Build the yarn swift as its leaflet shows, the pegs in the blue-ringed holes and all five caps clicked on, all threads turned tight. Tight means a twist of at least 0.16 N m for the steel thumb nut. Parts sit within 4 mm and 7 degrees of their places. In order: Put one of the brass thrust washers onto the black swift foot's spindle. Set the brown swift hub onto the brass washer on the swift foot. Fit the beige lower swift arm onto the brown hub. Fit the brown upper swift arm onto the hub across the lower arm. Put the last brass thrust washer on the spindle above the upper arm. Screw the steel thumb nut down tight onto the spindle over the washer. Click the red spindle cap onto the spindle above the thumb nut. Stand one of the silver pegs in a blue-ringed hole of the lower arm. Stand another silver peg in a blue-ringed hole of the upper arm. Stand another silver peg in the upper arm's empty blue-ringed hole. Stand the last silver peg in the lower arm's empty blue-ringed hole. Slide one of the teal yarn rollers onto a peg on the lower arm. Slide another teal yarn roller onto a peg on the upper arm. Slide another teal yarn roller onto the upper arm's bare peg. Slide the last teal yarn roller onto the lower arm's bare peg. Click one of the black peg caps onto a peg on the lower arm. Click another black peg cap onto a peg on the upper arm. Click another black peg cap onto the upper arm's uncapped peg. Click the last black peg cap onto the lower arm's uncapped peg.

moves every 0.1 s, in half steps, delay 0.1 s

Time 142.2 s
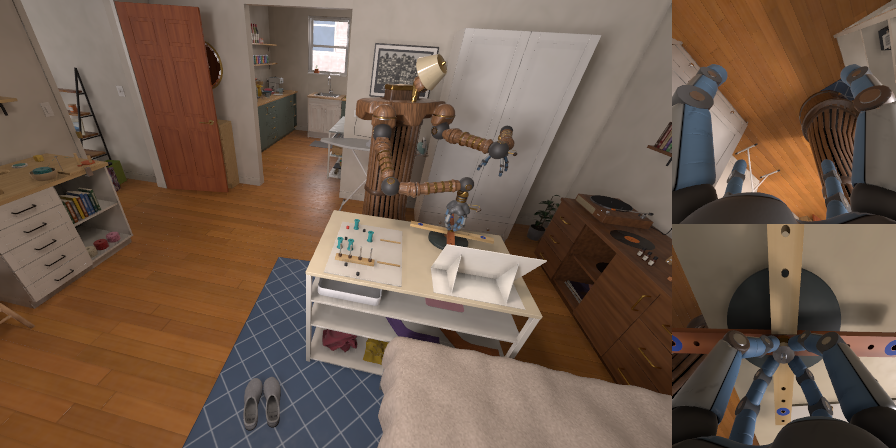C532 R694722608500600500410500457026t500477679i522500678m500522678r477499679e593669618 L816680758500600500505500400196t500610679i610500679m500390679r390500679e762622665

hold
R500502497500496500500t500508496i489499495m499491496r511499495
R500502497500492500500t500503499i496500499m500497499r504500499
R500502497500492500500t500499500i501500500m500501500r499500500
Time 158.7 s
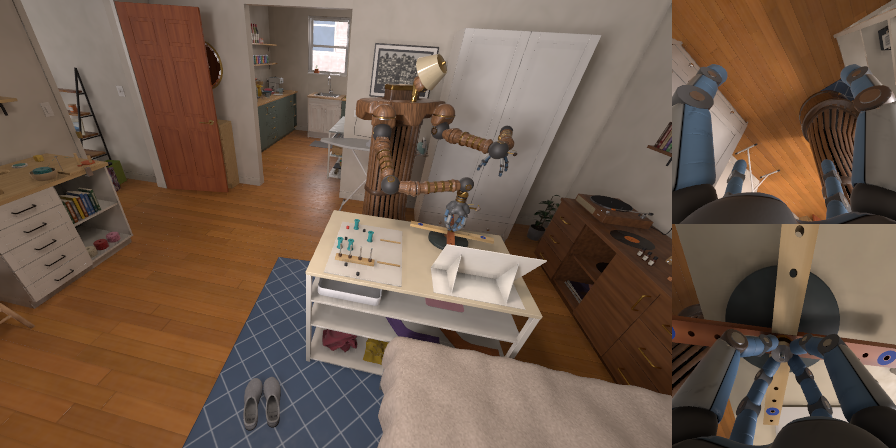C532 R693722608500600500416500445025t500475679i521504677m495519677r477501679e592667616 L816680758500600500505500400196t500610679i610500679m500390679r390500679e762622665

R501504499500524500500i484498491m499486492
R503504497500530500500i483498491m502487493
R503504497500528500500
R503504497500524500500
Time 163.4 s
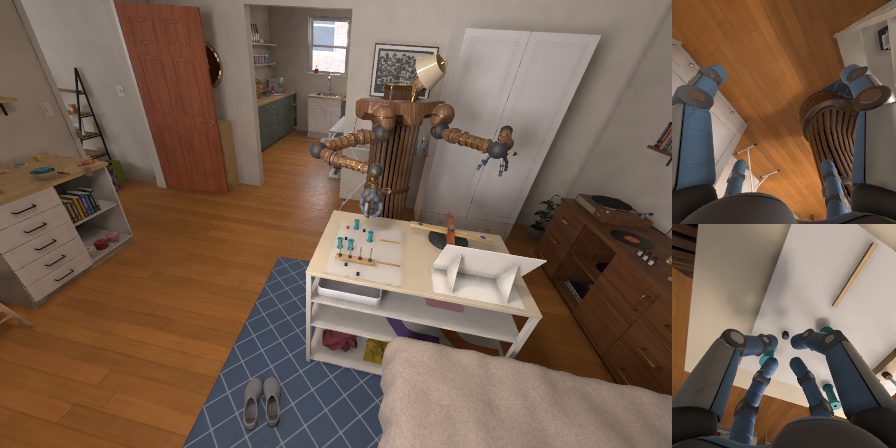C532 R562716626501600500448501415033t500474679i526500679m500526679r474500678e483638685 L815679758500600500505500400196t500610679i610500679m500390679r390500679e761622665

R439512507e470462597
R448510504500498503500e471426579
R446512503e473378563
R441518505500500500500e481352555
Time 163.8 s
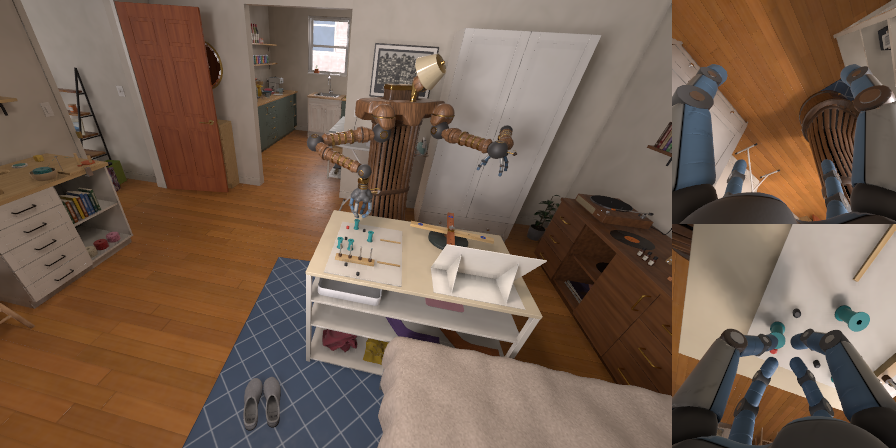C532 R549719628500600500450500414033t500474679i526500679m500526679r474500678e480625692 L815679758500600500505500400196t500610679i610500679m500390679r390500679e761622665

R439522507e491366551
R449530505e494406551
R463538503e498438538
R482540501e500450525
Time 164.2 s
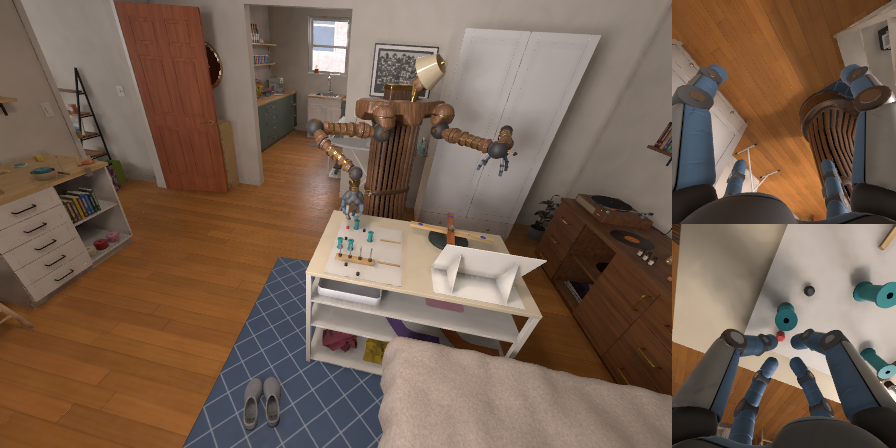C532 R538725630500600500450500414033t500474679i526500679m500526679r474500678e480606692 L815679758500600500505500400196t500610679i610500679m500390679r390500679e761622665

R496532499e501456518
R500524497e501460518
R500516497e498468527
R500510497e494474537
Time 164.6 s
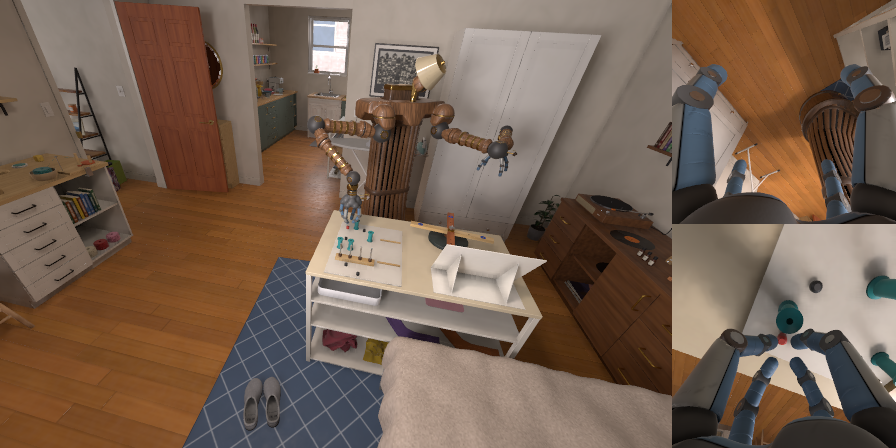C532 R537730630500600500449500414033t500474679i526500679m500526679r474500678e482602686 L815679757500600500505500400196t500610679i610500679m500390679r390500679e761622665

hold
hold
hold
hold
R497514500
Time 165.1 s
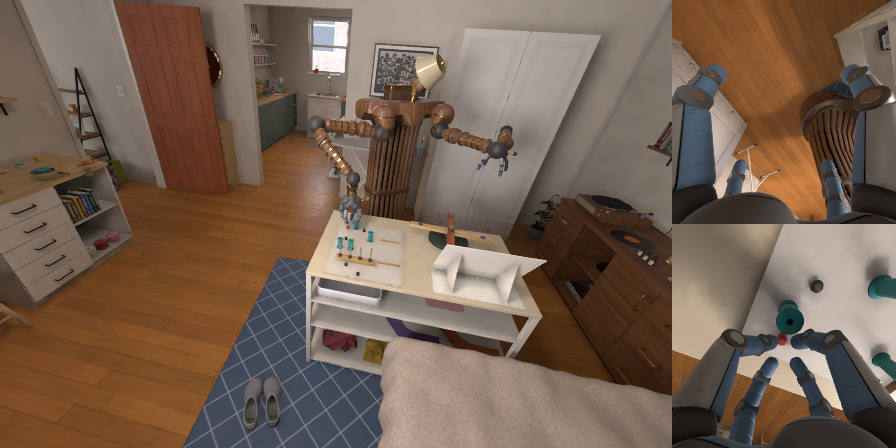C532 R537731630500600500449500414033t500474679i526500679m500526679r474500678e482602686 L815679758500600500505500400196t500610679i610500679m500390679r390500679e761622665

R493526501
R493534501
R497536500
R500534497
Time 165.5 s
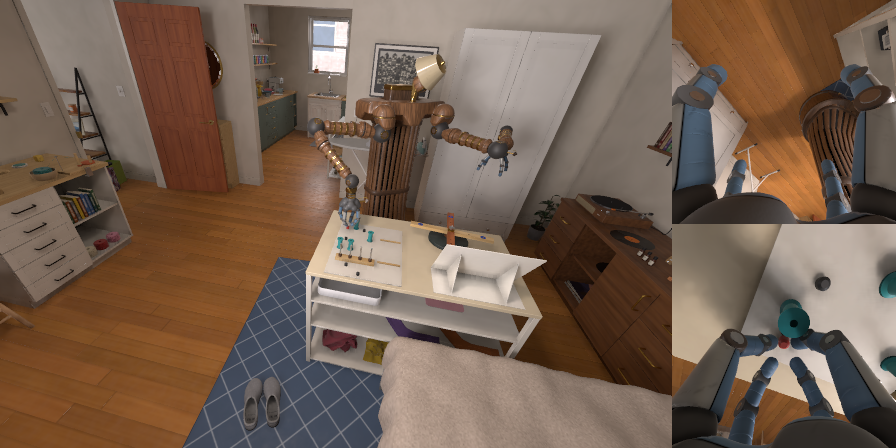C532 R536737630500600500450500414033t500474679i526500679m500526679r474500678e481607686 L815679758500600500505500400196t500610679i610500679m500390679r390500679e761622665

R500528497
R501522499
R501516499
R500512497
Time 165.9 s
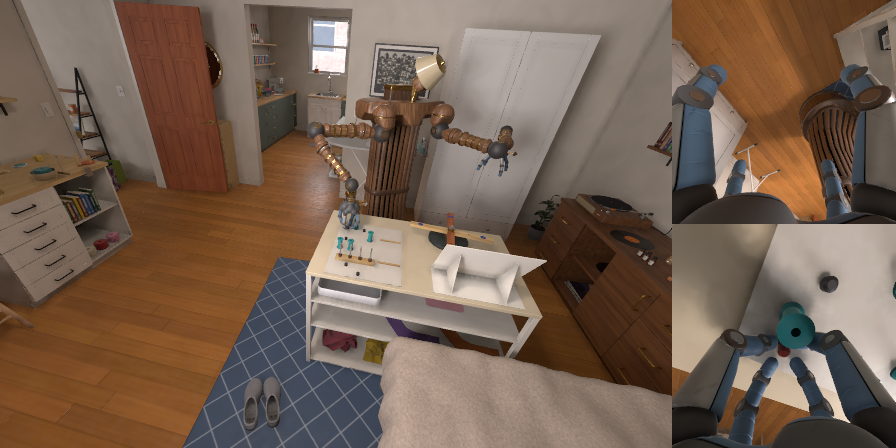C532 R536742630500600500450500414033t500474679i526500679m500526679r474500678e481611685 L815679758500600500505500400196t500610679i610500679m500390679r390500679e761622665

R500510497
hold
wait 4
R500502500
hold
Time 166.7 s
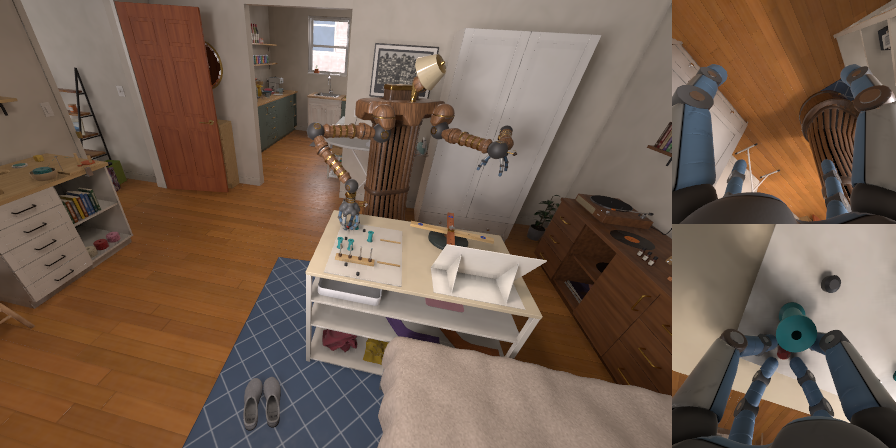C532 R536743630500600500450500414033t500474679i526500679m500526679r474500678e481612685 L815679758500600500505500400196t500610679i610500679m500390679r390500679e761622665

hold
hold
Rt500505500i495500500m500495500r504500501
hold
Rt500505500i495500500m500495500r505500500
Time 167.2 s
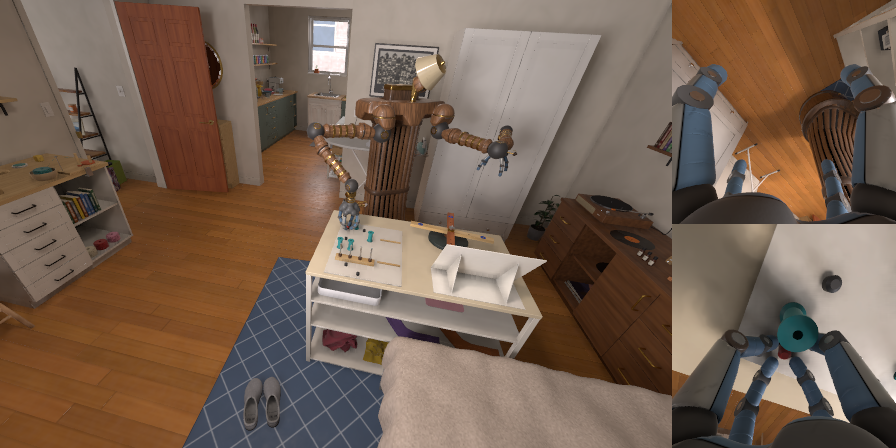C532 R536743631500600500450500414026t500478679i523500679m500523679r476500679e481612686 L815679758500600500505500400196t500610679i610500679m500390679r390500679e761622665

Rt500505500i494500500m500495500r506500500
Rt500505500i495500500m500495500r506500500
Rt500505500i494500500m500494500r506500500
Rt500500499i499500499m500499499r506500499
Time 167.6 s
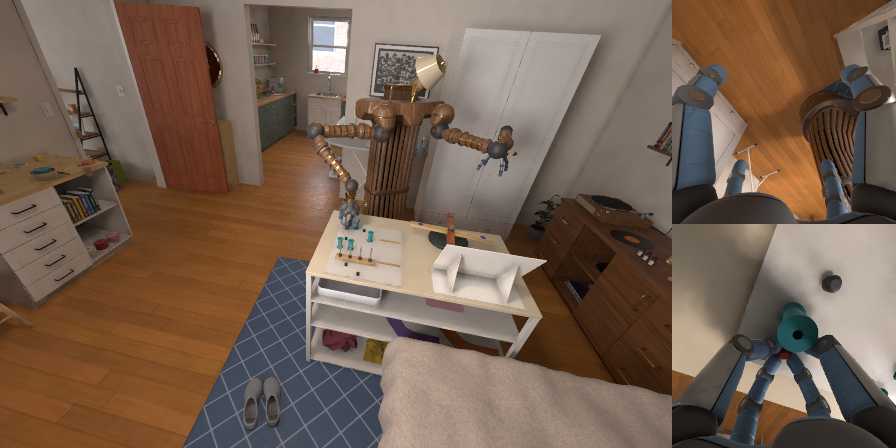C532 R536742631500600500450500414017t500483680i519500680m500519680r482500680e481612686 L815679758500600500505500400196t500610679i610500679m500390679r390500679e761622665

Rt500505497i492500496m500492496r507500496
Rt500513493i481500489m500482489r518500489
Rt500519489i472500482m500472482r527500482
Rt500519488i471499481m500471481r528500481
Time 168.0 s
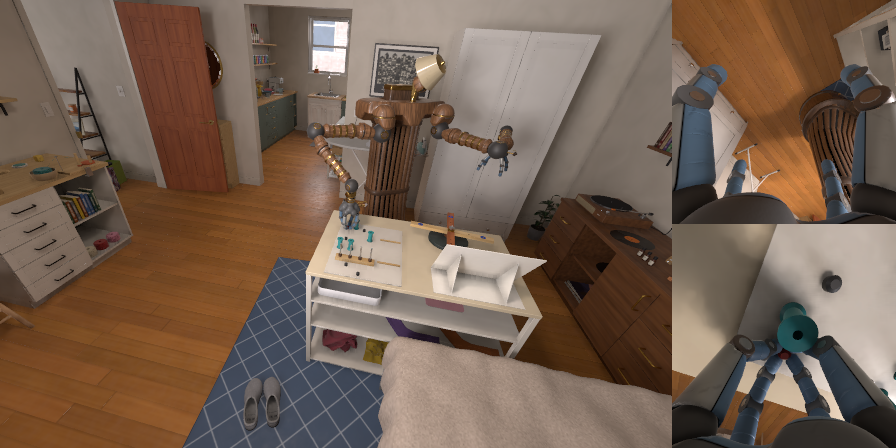C532 R536743631500600500450500414014t500484678i517501679m499518679r484500679e481612686 L815679758500600500505500400196t500610679i610500679m500390679r390500679e761622665

hold
hold
R500484497e493458538
R500462497m501472481e494442542
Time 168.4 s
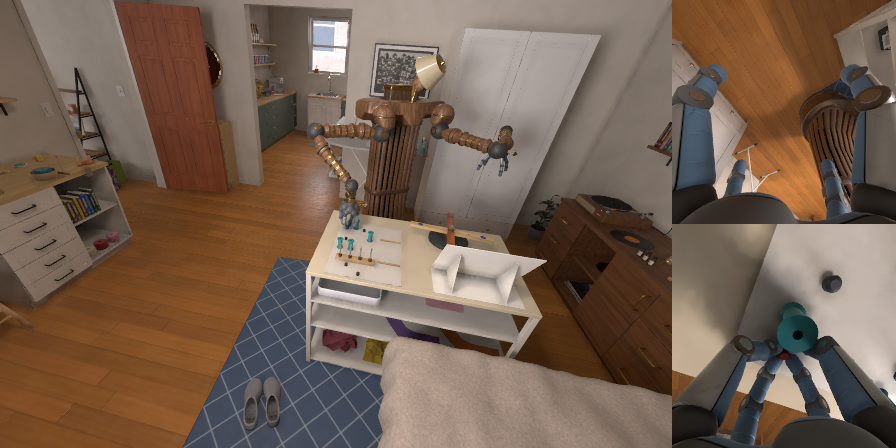C532 R536741630500600500449500414013t500484678i517501679m499517678r484500679e481610685 L815679758500600500505500400196t500610679i610500679m500390679r390500679e761622665

R506438497
R514424497
R533416493500498500500
R557418489501496501500e510418518
